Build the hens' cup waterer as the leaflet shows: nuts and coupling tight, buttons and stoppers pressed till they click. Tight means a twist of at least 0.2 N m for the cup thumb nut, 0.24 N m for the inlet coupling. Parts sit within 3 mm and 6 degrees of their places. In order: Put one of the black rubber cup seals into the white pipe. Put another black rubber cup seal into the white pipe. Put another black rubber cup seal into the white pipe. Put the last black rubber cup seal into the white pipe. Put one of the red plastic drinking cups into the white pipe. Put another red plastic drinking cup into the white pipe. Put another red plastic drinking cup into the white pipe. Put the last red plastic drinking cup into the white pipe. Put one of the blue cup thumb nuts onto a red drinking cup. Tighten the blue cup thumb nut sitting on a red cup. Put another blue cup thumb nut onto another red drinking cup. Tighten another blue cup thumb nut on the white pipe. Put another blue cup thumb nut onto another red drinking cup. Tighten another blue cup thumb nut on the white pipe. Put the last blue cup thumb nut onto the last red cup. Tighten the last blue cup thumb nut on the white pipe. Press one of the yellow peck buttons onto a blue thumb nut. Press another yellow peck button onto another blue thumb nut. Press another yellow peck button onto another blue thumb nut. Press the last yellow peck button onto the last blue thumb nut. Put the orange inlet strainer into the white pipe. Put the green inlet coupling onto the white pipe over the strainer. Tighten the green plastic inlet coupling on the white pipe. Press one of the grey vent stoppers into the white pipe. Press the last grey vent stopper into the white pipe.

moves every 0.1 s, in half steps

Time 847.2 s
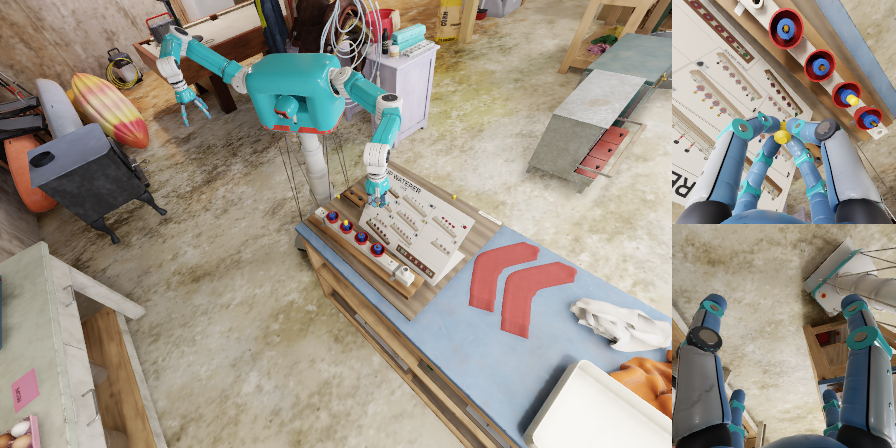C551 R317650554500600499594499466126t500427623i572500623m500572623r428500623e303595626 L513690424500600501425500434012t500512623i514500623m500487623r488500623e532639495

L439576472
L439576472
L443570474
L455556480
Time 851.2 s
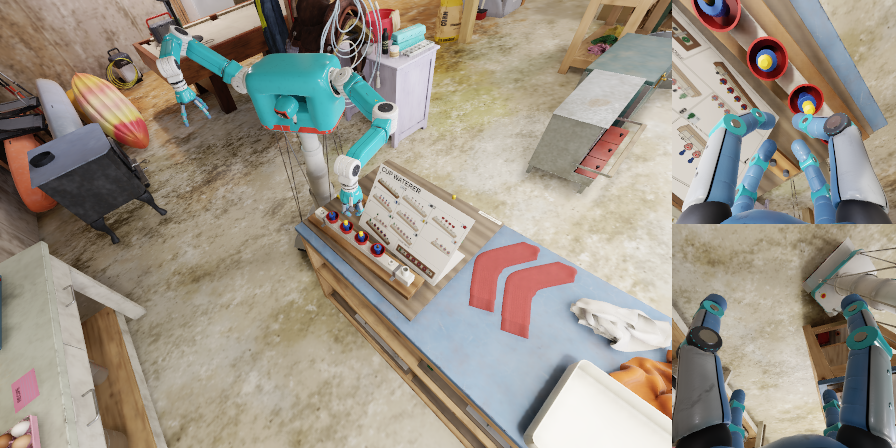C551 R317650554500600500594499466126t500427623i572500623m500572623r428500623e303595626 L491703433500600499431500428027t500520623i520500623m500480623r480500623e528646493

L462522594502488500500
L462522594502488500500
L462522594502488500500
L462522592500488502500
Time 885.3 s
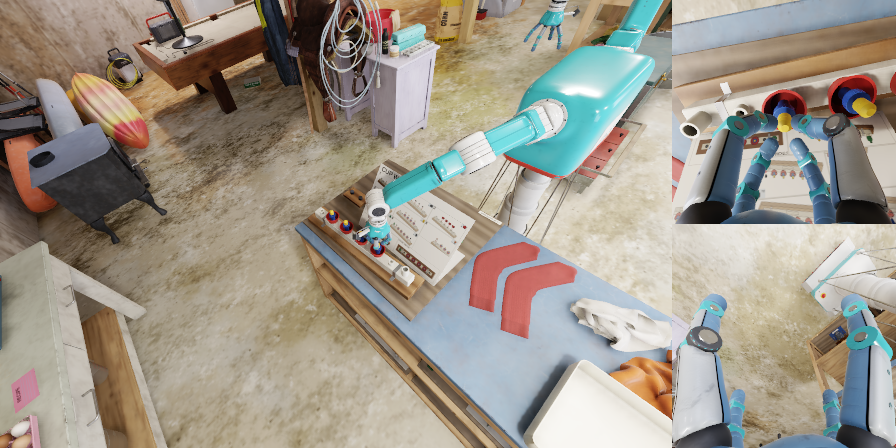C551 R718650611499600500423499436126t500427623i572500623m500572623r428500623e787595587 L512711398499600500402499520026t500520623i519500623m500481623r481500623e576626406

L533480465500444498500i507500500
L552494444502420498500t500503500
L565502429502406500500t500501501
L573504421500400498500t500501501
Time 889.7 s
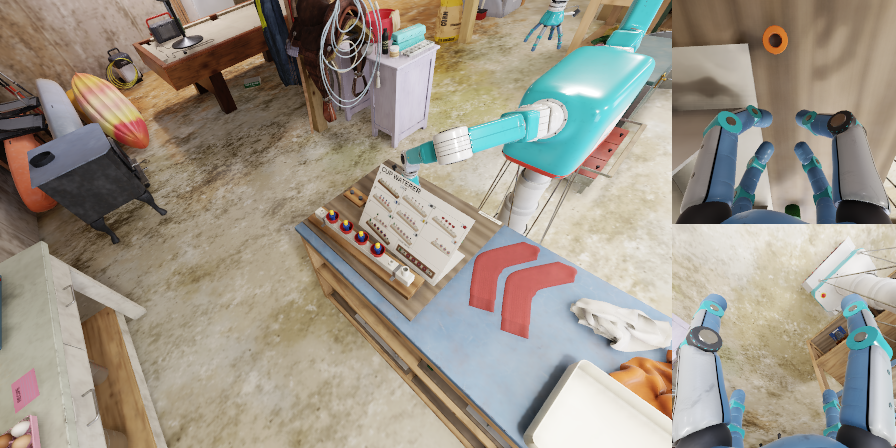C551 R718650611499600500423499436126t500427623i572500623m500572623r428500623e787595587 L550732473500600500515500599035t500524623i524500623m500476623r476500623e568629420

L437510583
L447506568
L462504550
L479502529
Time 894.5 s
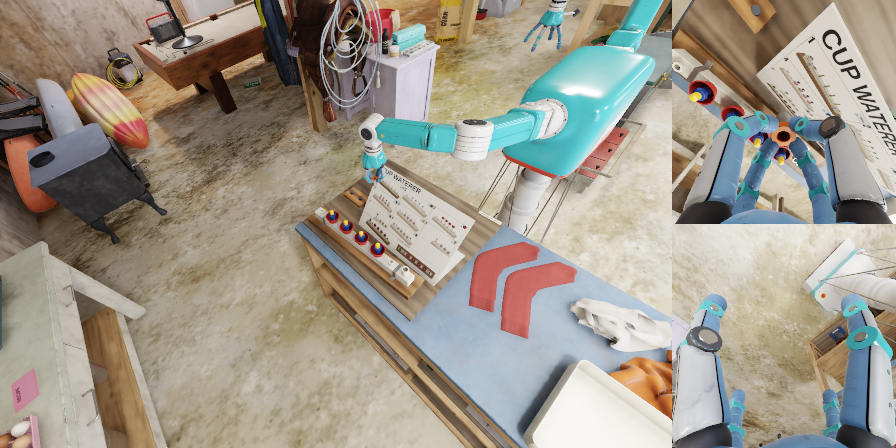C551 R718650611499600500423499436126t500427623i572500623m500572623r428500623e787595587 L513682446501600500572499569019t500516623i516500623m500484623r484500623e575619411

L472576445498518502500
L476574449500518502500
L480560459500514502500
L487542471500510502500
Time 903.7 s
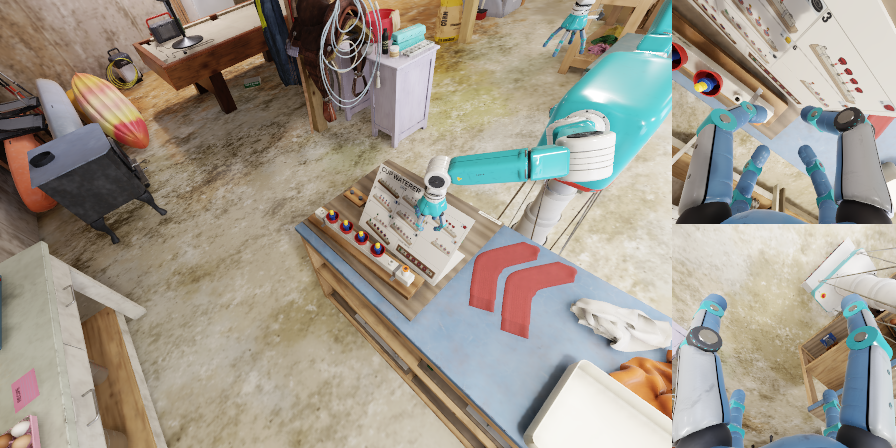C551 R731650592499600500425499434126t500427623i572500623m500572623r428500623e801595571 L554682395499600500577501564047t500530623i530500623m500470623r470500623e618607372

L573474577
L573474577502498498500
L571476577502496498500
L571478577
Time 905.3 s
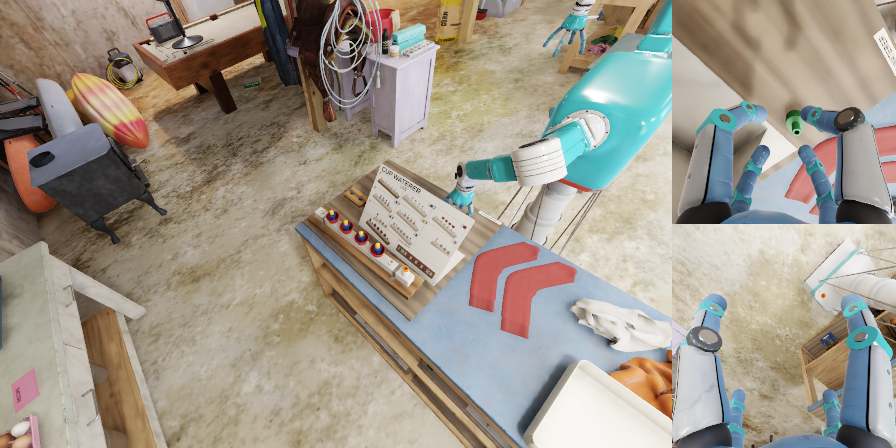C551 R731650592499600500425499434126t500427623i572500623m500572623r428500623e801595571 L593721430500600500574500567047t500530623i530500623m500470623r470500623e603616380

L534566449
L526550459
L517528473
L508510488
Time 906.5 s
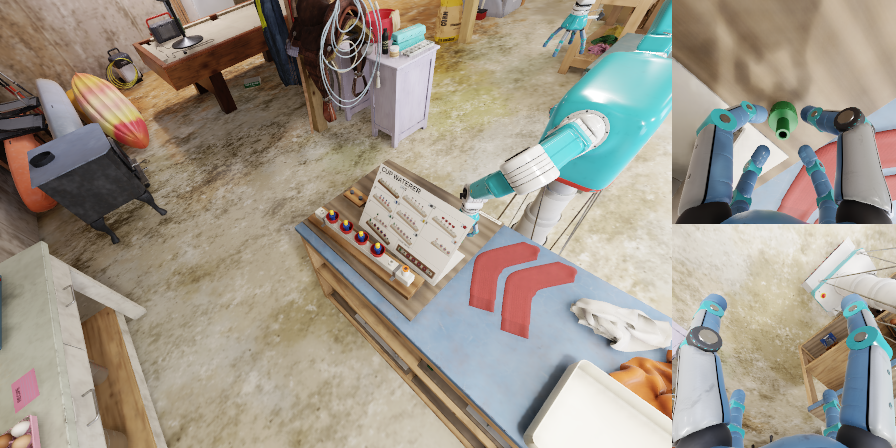C551 R731650592499600500425499434126t500427623i572500623m500572623r428500623e801595571 L597737420500600500574500567047t500530623i530500623m500470623r470500623e600621381

L498536492
L498538494
L498534496
L500528498
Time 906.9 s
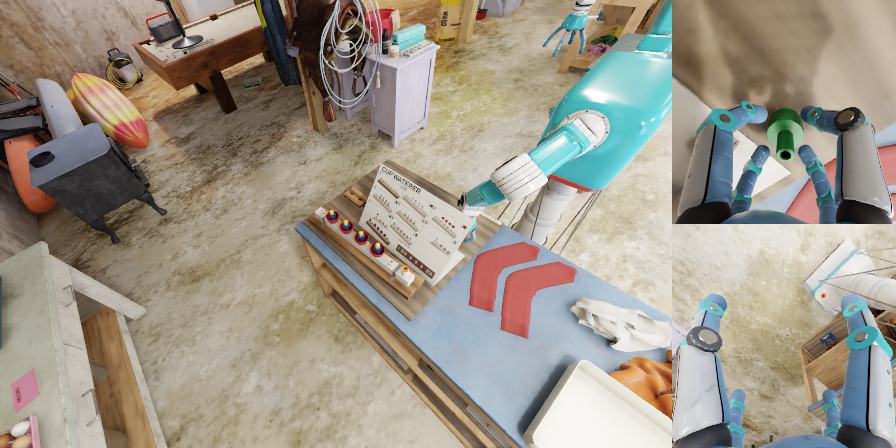C551 R731650592499600500425499434126t500427623i572500623m500572623r428500623e801595571 L596745419500600500574500567047t500530623i530500623m500470623r470500623e597628382

L502516498
hold
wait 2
Lt500492500i492500500m500508500r508500500
Lt500488500i488500500m500511500r512500500
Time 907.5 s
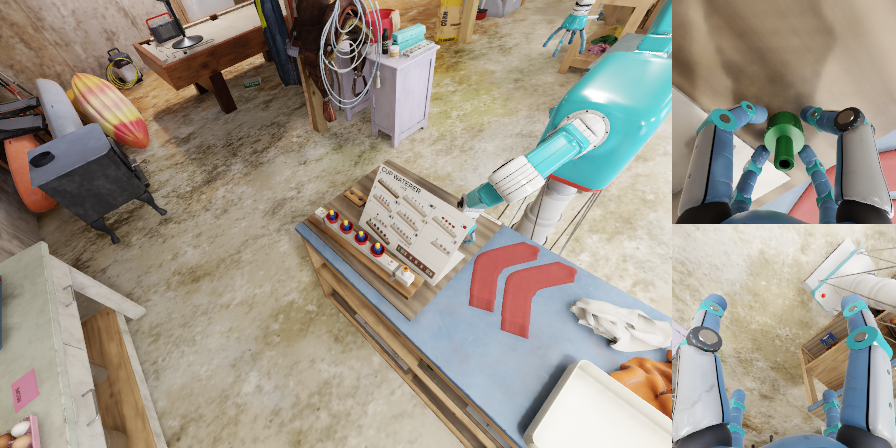C551 R731650592499600500425499434126t500427623i572500623m500572623r428500623e801595571 L596746419500600500574500567045t500529623i529500623m500471623r471500623e596630382

Lt500488500i488500500m500511500r512500500
Lt500497499i496500499m500504499r504500499
Lt500495497i492500496m500508496r508500496
Lm500509496
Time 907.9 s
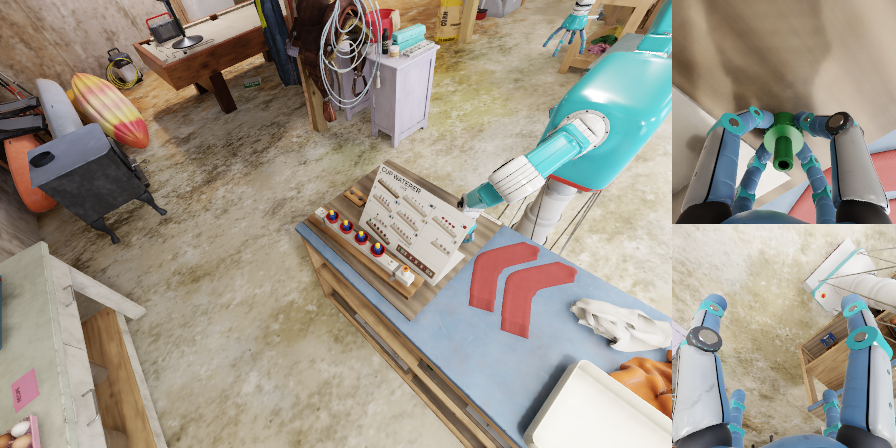C551 R731650592499600500425499434126t500427623i572500623m500572623r428500623e801595571 L596746419500600500574500567031t500522623i522500623m500477623r478500623e596630382

L500498500m500508497
Li493500497
L500484500
L500460500500498500500
L500430500500488500500
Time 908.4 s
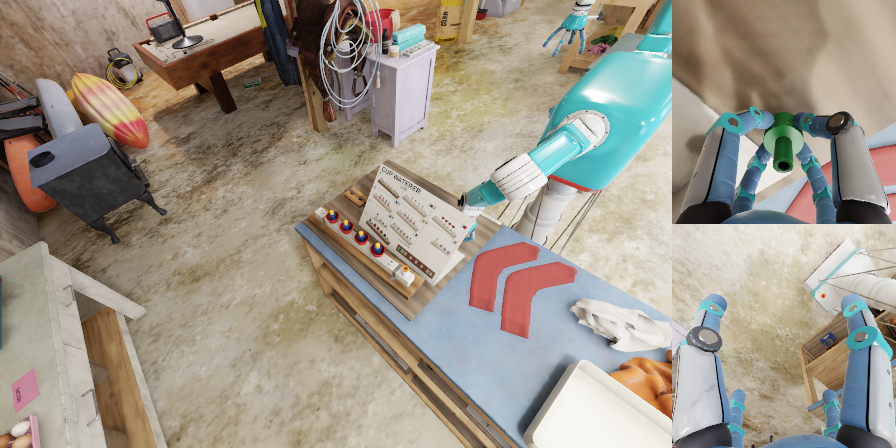C551 R731650592499600500425499434126t500427623i572500623m500572623r428500623e801595571 L596743419500600500574500568031t500522623i522500623m500477623r478500623e597627381

L498406500500474500500
L494396500500462500500
L490392500500456498500e565424481
L484392503502452498500e569434481
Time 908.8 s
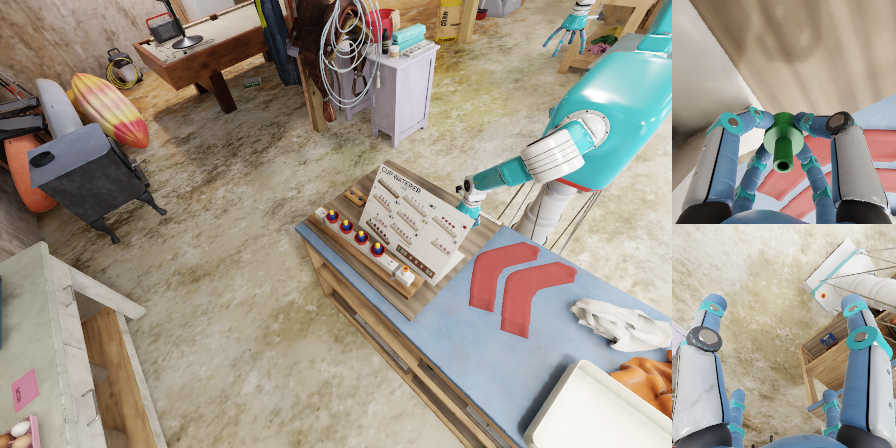C551 R731650592499600500425499434126t500427623i572500623m500572623r428500623e801595571 L595724419499600499557501582031t500522623i522500623m500477623r478500623e609609378

L480392503502450500500e569444483
L480394503500450500500e565456485
L478396503500450498500
L476394503502452498500
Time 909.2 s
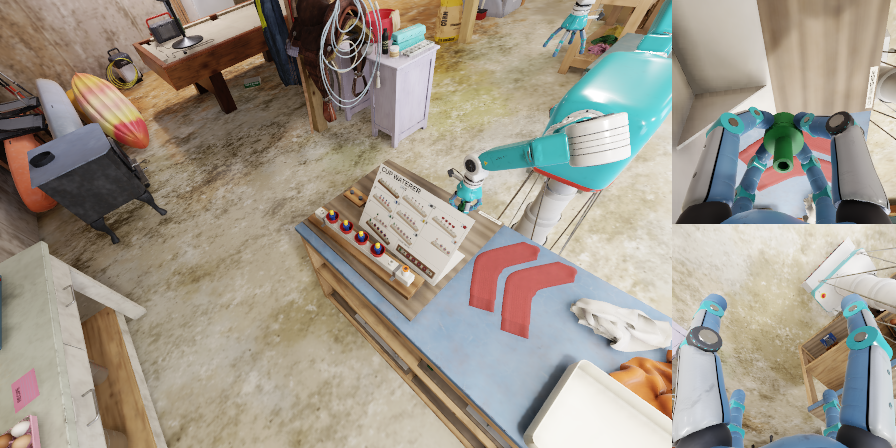C551 R731650592499600500425499434126t500427623i572500623m500572623r428500623e801595571 L590698420499600500518501598031t500522623i522500623m500477623r478500623e624599374

L474394501502452498500
L466402491500450498500
L455414478500450498500
L444440460500452500500e508498500
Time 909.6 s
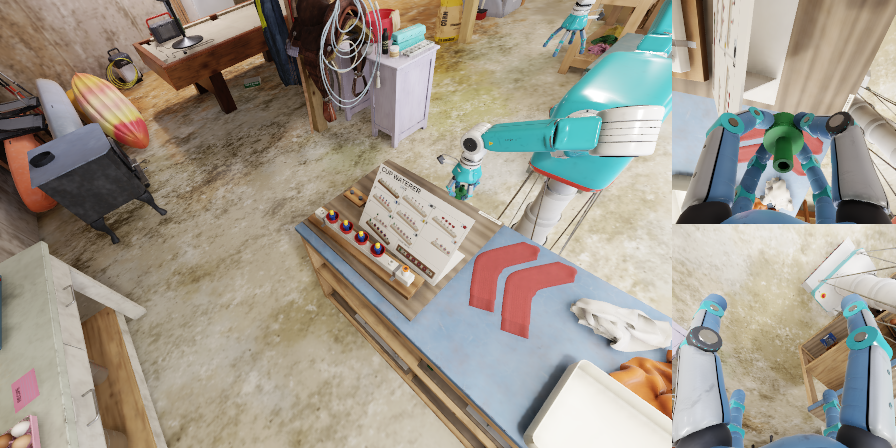C551 R732650592499600500425499434126t500427623i572500623m500572623r428500623e801595571 L582676418500600500480500598031t500522623i522500623m500477623r478500623e632595374

L434476441500450500500e492504500
L433510429500450500500
L435534425500452500500
L439546426500452500500
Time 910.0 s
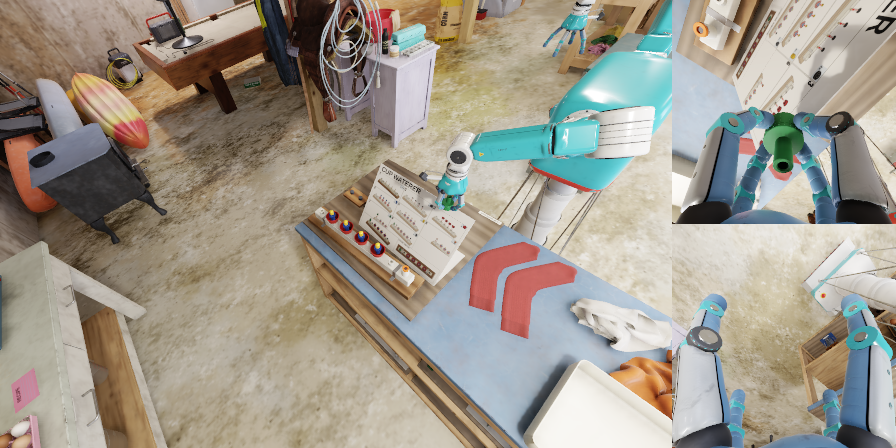C551 R731650592499600500425499434126t500427623i572500623m500572623r428500623e801595571 L568677404500600500446500584031t500522623i522500623m500477623r478500623e628597374

L441552428500450500500
L439556430500450500500
L437558434500452500500
L438560440498452500500
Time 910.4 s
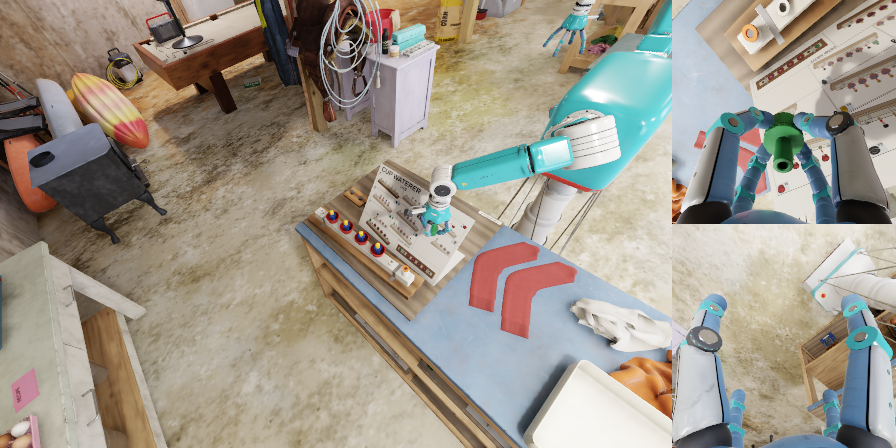C551 R731650592499600500425499434126t500427623i572500623m500572623r428500623e801595571 L554690388501600500418500558031t500522623i522500623m500477623r478500623e617603376

L436564447498452500500
L436566451500462500500
L436566453500476502500
L442558458498488502500
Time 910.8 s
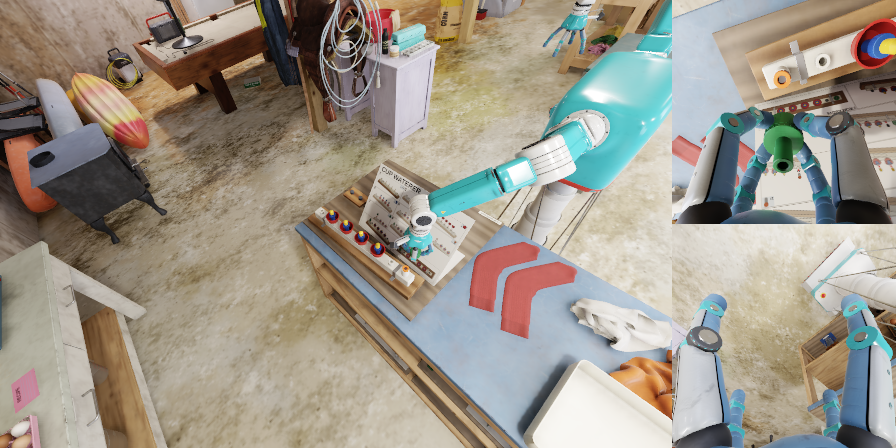C551 R731650592499600500425499434126t500427623i572500623m500572623r428500623e801595571 L540704377501600500405501532031t500522623i522500623m500477623r478500623e603616379

L457544470
L473526481
hold
hold
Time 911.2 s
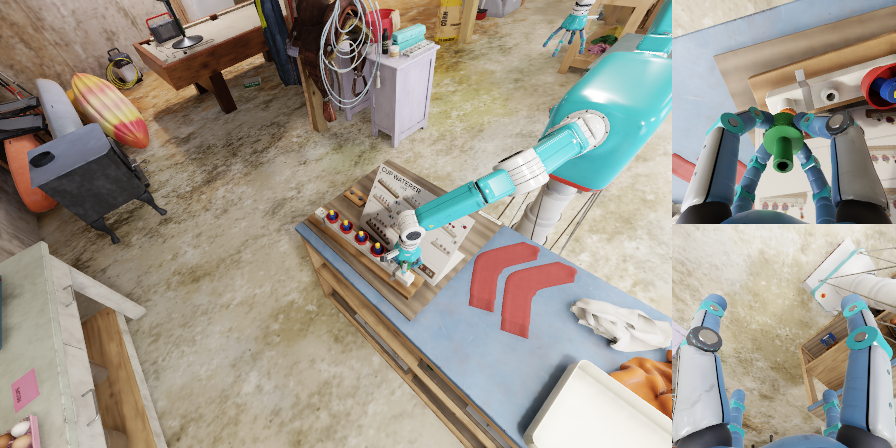C551 R731650592499600500425499434126t500427623i572500623m500572623r428500623e801595571 L533711373500600500405501531031t500522623i522500623m500477623r478500623e597625382

hold
hold
L506494504
L512490506
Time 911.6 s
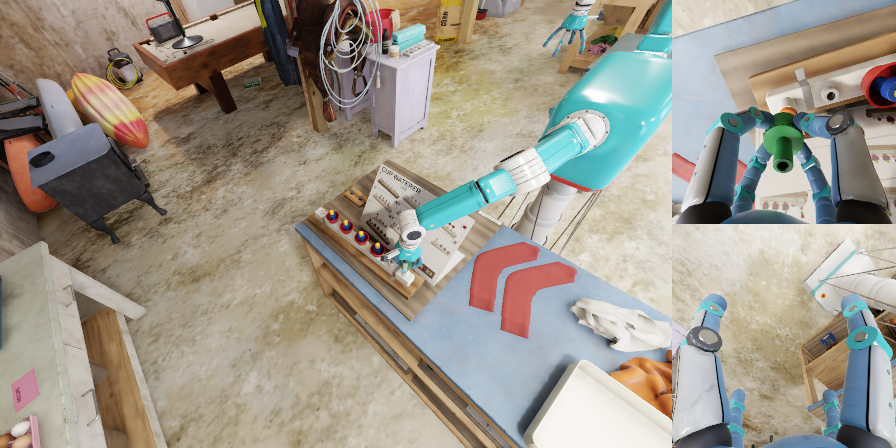C551 R731650592499600500425499434126t500427623i572500623m500572623r428500623e801595571 L534711373500600499405500531031t500522623i522500623m500477623r478500623e598624382

L514488507
L514488505
L508492504
hold
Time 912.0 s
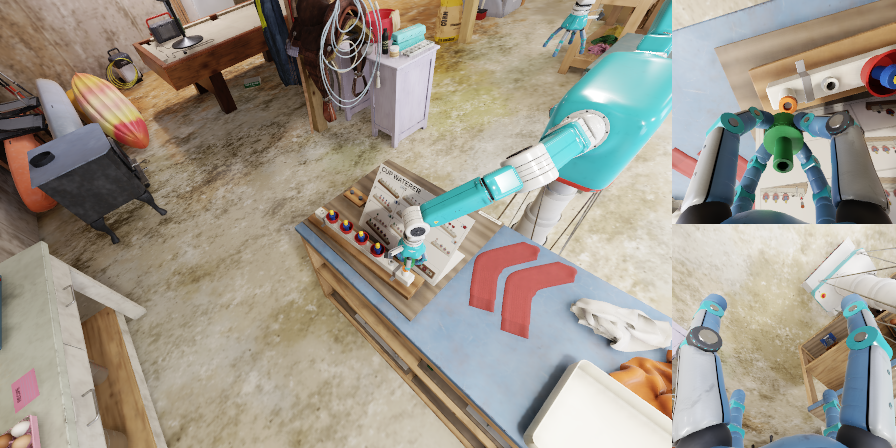C551 R731650592499600500425499434126t500427623i572500623m500572623r428500623e801595571 L537709374500600499405500531031t500522623i522500623m500477623r478500623e600621381

hold
hold
L494514500t500492496i489500495m500513494r512500495
L490530500t500488494i483500492m500519490r518500491
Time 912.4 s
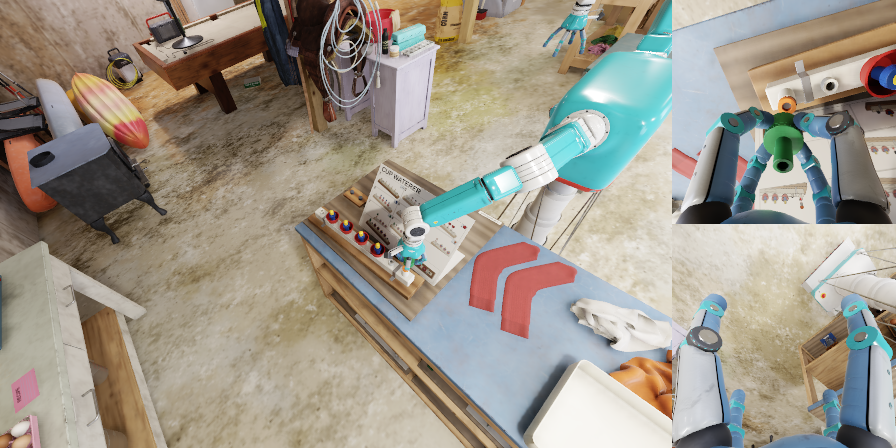C551 R732650592499600500425499434126t500427623i572500623m500572623r428500623e801595571 L536710374500600499405500531031t500521623i522500623m500478623r478500623e599622381

L490536500i482500492
L492534500
L498528500t500488495m500518492
L500522500
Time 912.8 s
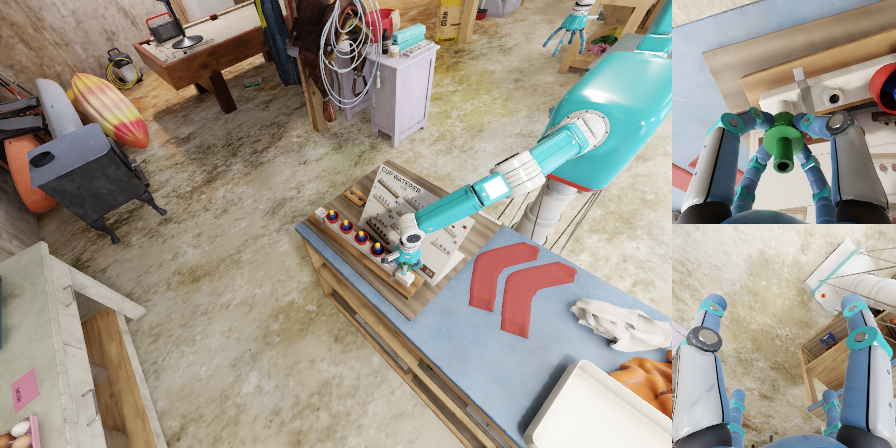C551 R731650592499600500425499434126t500427623i572500623m500572623r428500623e801595571 L534718375500600499405500531030t500521622i521500622m500478622r478500622e596627383

L500520500
L500516498500506500500
L500510500500544502500
L502502500500586502500
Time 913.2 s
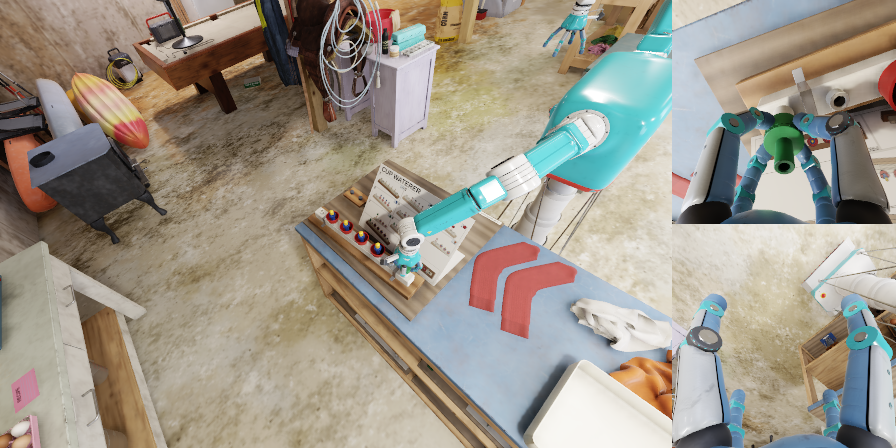C551 R731650592499600500425499434126t500427623i572500623m500572623r428500623e801595571 L534722375500600500410500544030t500521622i521500622m500478622r478500622e595630384

L502500498498604502500
L502500498498608500500
L502500498498608500500
L502500498500608502500
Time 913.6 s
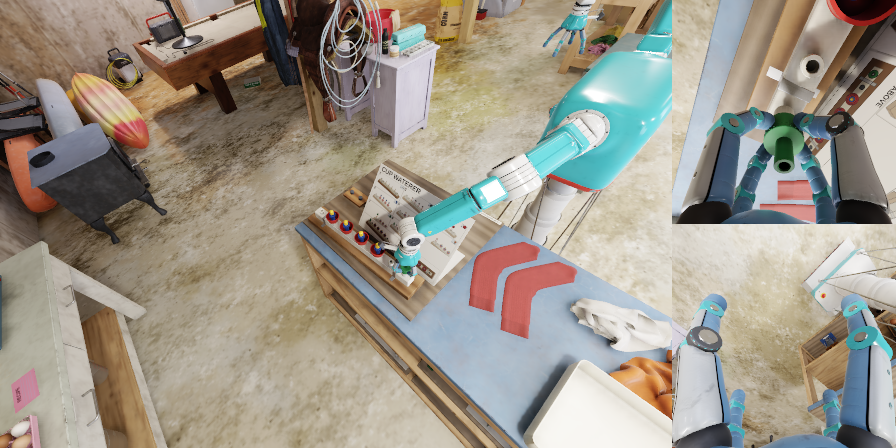C551 R731650592499600500425499434126t500427623i572500623m500572623r428500623e801595571 L534722375500600499469500595030t500521622i521500622m500478622r478500622e595630383

L502500498500608502500
L500500498498608500500
L500500498498608500500
L500500498498608502500
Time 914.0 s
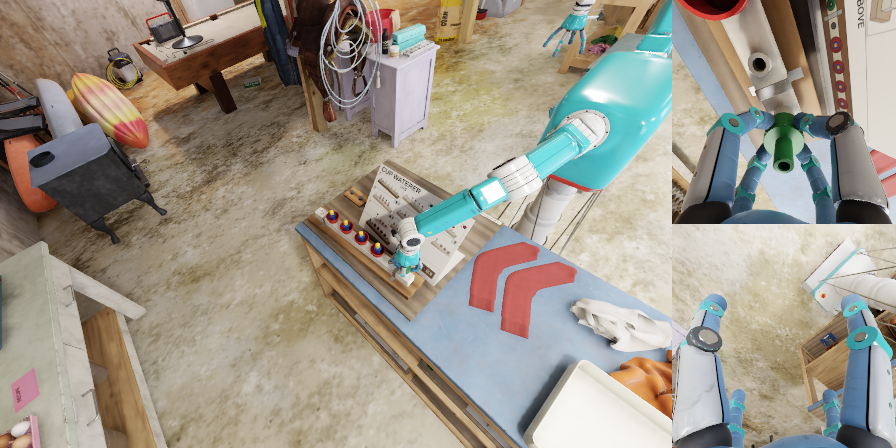C551 R731650592499600500425499434126t500427623i572500623m500572623r428500623e801595571 L534722375500600500539500592030t500521622i521500622m500478622r478500622e595630383

L500500498498608502500
L500500498498608502500
L500500498498608502500e496498504
L500500498498608502500
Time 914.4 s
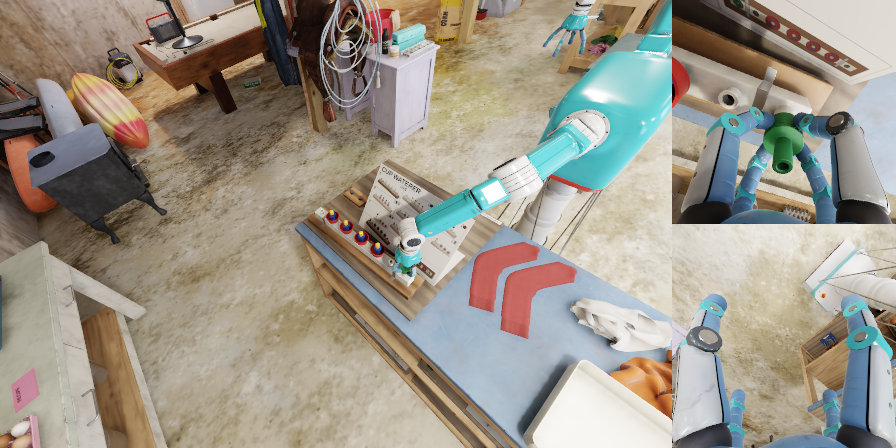C551 R731650592499600500425499434126t500427623i572500623m500572623r428500623e801595571 L535722375500600500597500525030t500521622i521500622m500478622r479500622e595630383

L500500498498608500500
L500500498498608500500
L500500498500608502500
L500500498500608502500
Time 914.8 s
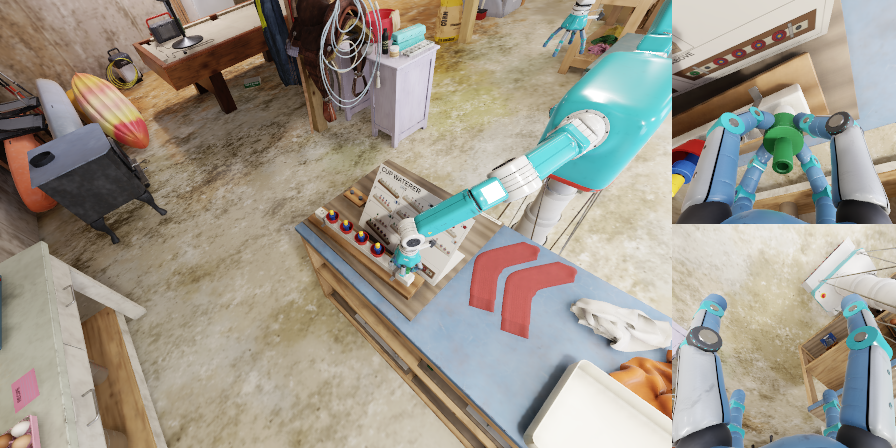C551 R731650592499600500425499434126t500427623i572500623m500572623r428500623e801595571 L535722375500600500585500447030t500521622i521500622m500478622r479500622e595630383

L500500500498608502500
L500500500498608502500
L500500500498608502500
L500500500498608502500
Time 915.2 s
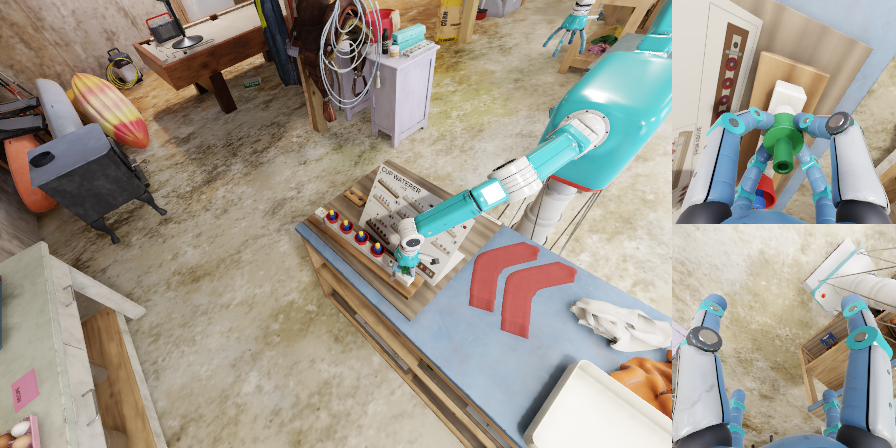C551 R731650592499600500425499434126t500427623i572500623m500572623r428500623e801595571 L535722375500600500529500404030t500521622i521500622m500478622r479500622e596631382

L500498500500608502500
L500500500500608502500
L500500500498606502500
L500498500498608502500
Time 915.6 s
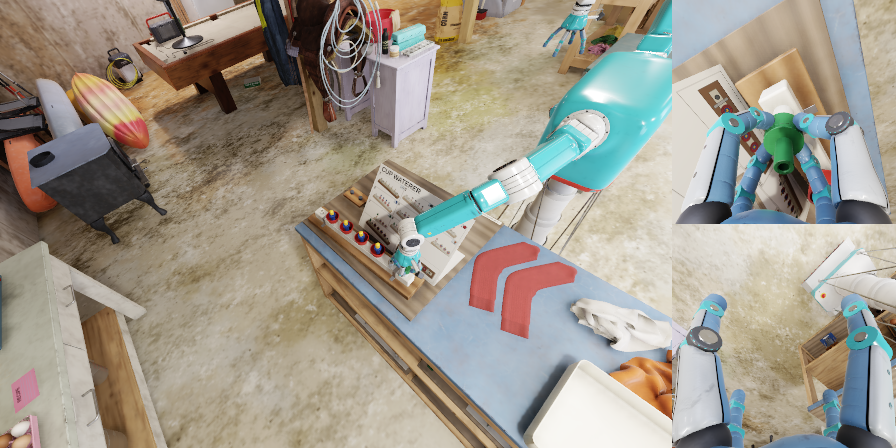C551 R731650592499600500425499434126t500427623i572500623m500572623r428500623e801595571 L534722375500600500442500419030t500521622i521500622m500478622r478500622e596631382

L500500500500608502500
L502500500500600502500
L502498500500562502500
L502498500500522500500
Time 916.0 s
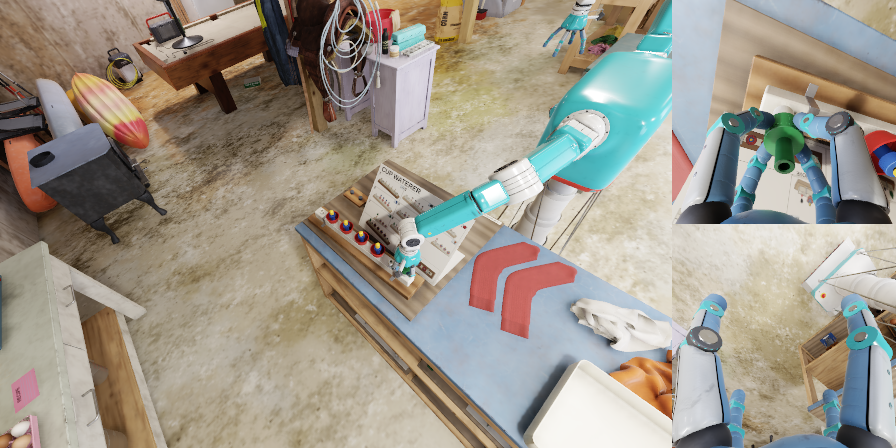C551 R731650592499600500425499434126t500427623i572500623m500572623r428500623e801595571 L534722375500600500404500473030t500521622i521500622m500478622r478500622e596631382

hold
hold
L502500498500496500500t500494497i491500497m500510496r509500497
L502500498500490500500t500499500i499500500m500501500r501500500
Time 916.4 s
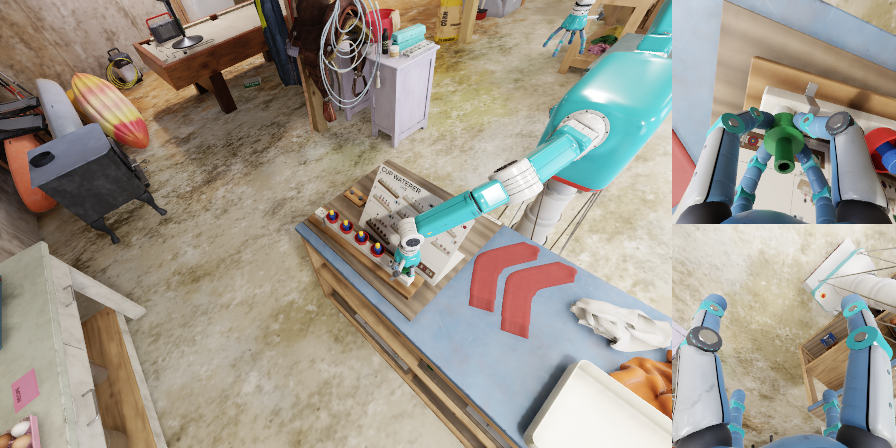C551 R731650592499600500425499434126t500427623i572500623m500572623r428500623e801595571 L534722375500600499404500473030t500521622i521500622m500478622r478500622e596632382

L502498500500476500500t500502500i501500500m500499500r499500500
L500500500502458500500t500503500i503500500m500497500r498500500
L500500498502426498500t500503500i504500500m500496500r497500500e496500506
L500498498502396498500
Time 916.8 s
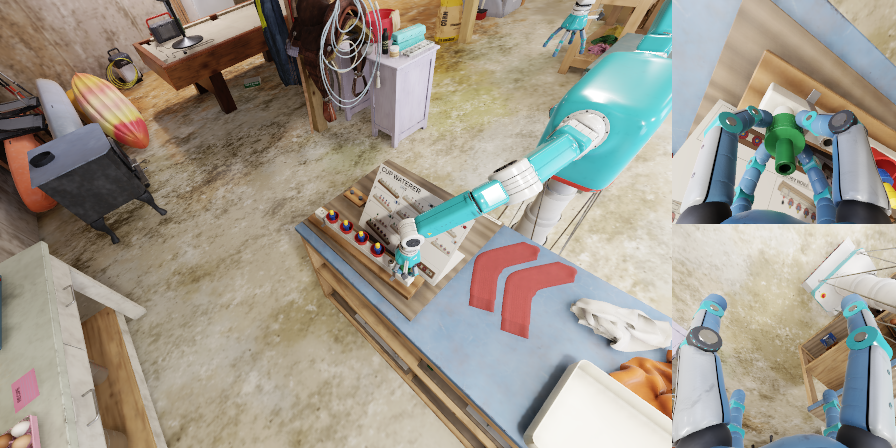C551 R731650592499600500425499434126t500427623i572500623m500572623r428500623e801595571 L535723374501600500418500443036t500525623i524500623m500476622r475500623e596631382

L500496500502384500500m500498500r498500499
L502498498500382498500t500502500i502500500r499500500
L500498498502382498500m500499500r499500500
L498498500502382498500t500502500r499500500
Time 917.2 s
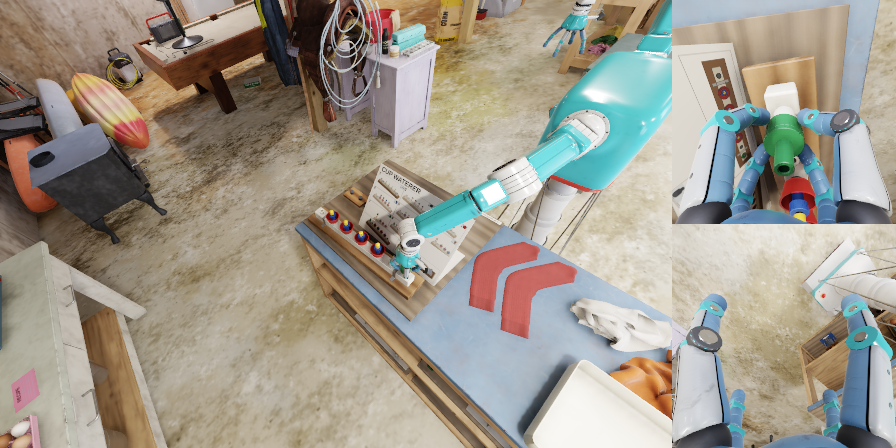C551 R731650592499600500425499434126t500427623i572500623m500572623r428500623e801595571 L535723374500600500493500400040t500527623i527500623m500474623r473500623e596631382

L500496500502382498500i501500500r499500500
L500496500502382498500
L500498500500382498500
L500498500500382498500m500499500
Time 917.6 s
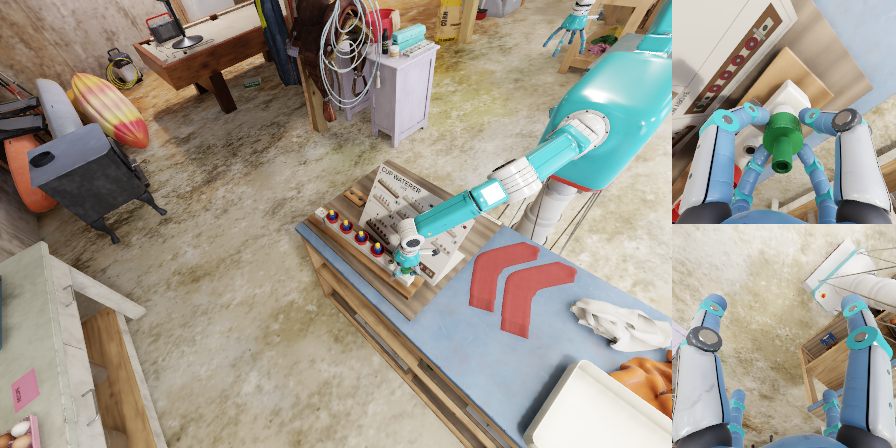C551 R731650592499600500425499434126t500427623i572500623m500572623r428500623e801595571 L534722374500600500573500432042t500528623i528500623m500473623r473500623e595631382

L502498500502382500500
L502498498502382500500
L502498498502382498500
L500498500502382498500
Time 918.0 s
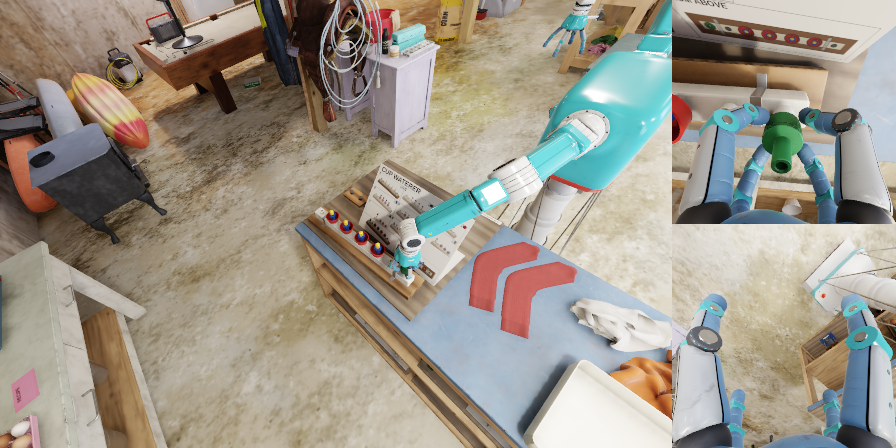C551 R731650592499600500425499434126t500427623i572500623m500572623r428500623e801595571 L535723374500600500599500515042t500528623i528500623m500472623r473500623e596631382

L500498500502382498500
L500498500502382498500e496496506
L500498500502382498500
L500496502502382498500
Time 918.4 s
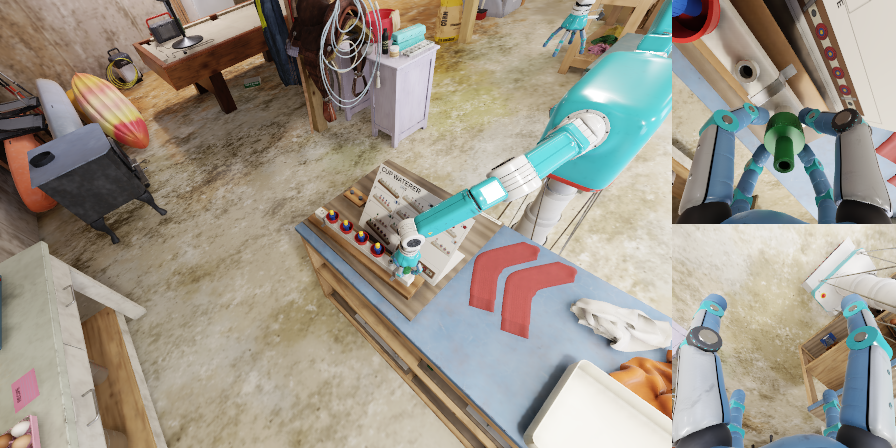C551 R731650592499600500425499434126t500427623i572500623m500572623r428500623e801595571 L534722375500600500550500587042t500528623i528500623m500472623r473500623e595630383

L502498498500382498500
L500498498500382498500
L500498500502382500500
L500498500502382500500
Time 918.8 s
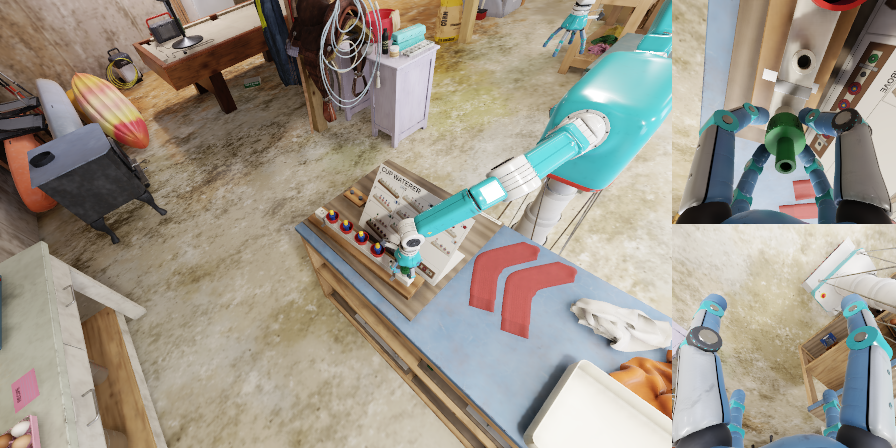C551 R731650592499600500425499434126t500427623i572500623m500572623r428500623e801595571 L534723374500600500464500593042t500528623i528500623m500472623r473500623e595630383

L502496500502382498500
L502498500502390498500
L500498500500432498500
L500498500500476500500
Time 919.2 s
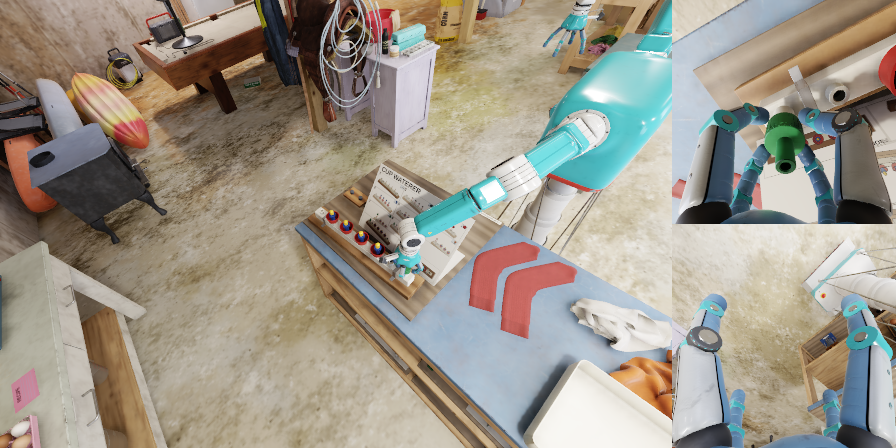C551 R731650592499600500425499434126t500427623i572500623m500572623r428500623e801595571 L534722375500600500411500545042t500528623i528500623m500472623r473500623e595630383

hold
hold
L502498498500504500500t500496500i496500500m500503500r503500500
L500498498500510500500t500489500i489500500m500511500r511500500
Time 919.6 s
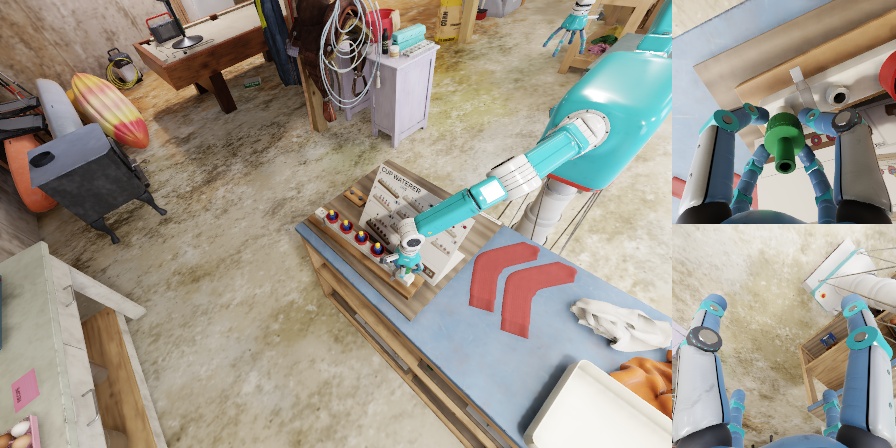C551 R731650592499600500425499434126t500427623i572500623m500572623r428500623e801595571 L535723374500600500410500544042t500527623i527500623m500472623r473500623e595630383

L500498500500524500500t500493500i494500500m500507500r506500500
L502498500500542500500t500497498i494500498m500506498r506500498
L502500500498570500500t500493495i489500494m500511494r512500494
L502500500498594502500t500492495i488500494m500511494r513500494
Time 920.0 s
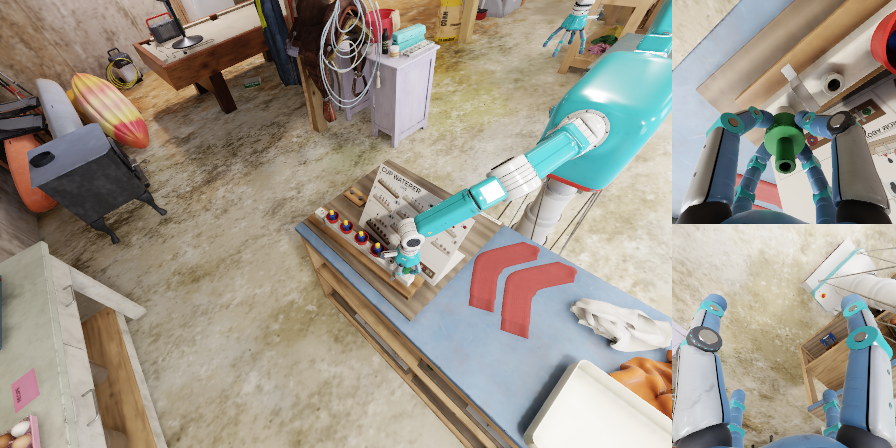C551 R731650592499600500425499434126t500427623i572500623m500572623r428500623e801595571 L534723375500600500429500571032t500523623i522500623m500478622r477500623e595630383

L502498500500604502500i489500495m500510496r512500495
L500496498498608502500t500493497
L500496498498608502500t500491496i487500494m500511495r513500494
L502496498498608502500t500493497i489500495m500509496r511500495
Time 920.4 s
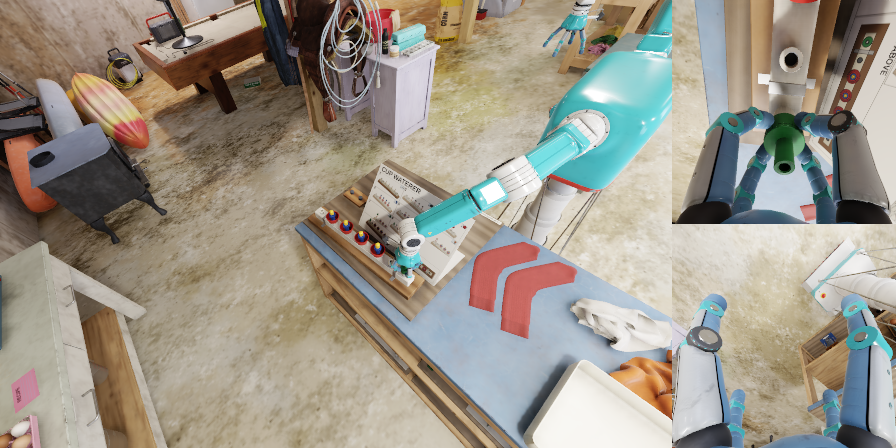C551 R731650592499600500425499434126t500427623i572500623m500572623r428500623e801595571 L534723375500600500502500600031t500522622i522500622m500478622r478500622e595630383

L502496498498608502500
L500496498498608502500e498498504
L500496498498608500500t500492497i487501494m500512495r512501495
L500496498498608500500t500490496i485501493m500513494r514501494
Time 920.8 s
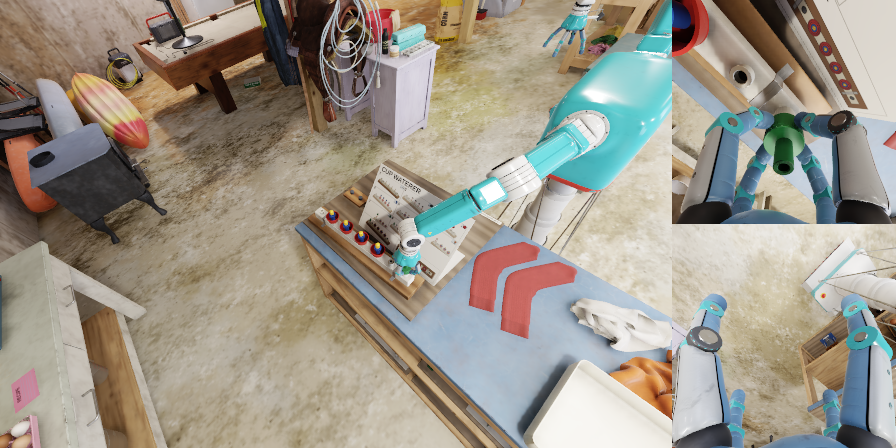C551 R731650592499600500425499434126t500427623i572500623m500572623r428500623e801595571 L534723375500600500575500567031t500522622i522500622m500478622r478500622e595630383

L502496498500608502500t500493497i489501495m500509496r511501496
L502496498500610502500t500492497i488501495m500510496r511501495
L500496498498608502500t500491497i486501494m500512495r513501495
L500496498498608502500t500490496i484501493m500515494r515501494
